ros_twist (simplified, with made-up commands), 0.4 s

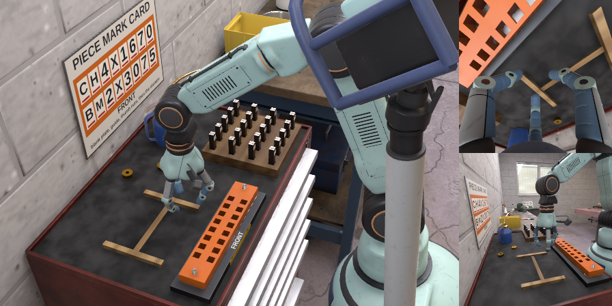R 413 70 67, 0 1 -100, 95 32 1, 51, tips 0 -33 147, 29 17 147, -29 17 147. Base. Camera -55 838 933, 32 -70 -64, -92 -40 -2

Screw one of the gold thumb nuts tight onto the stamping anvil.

twist: {linear: {x: 0.219, y: -0.078, z: -0.012}, angular: {x: -0.02, y: 0.01, z: 1.26}}
gripper: {position: 0.020}
thumb: {thumb_x: 0.000, thumb_y: 0.048, thumb_z: -0.014}
index: {index_x: -0.052, index_y: -0.031, index_z: -0.018}
middle: {middle_x: 0.050, middle_y: -0.029, middle_z: -0.019}
cmd_vel: {linear: {x: 0.000, y: 0.000}, angular: {z: 0.000}}
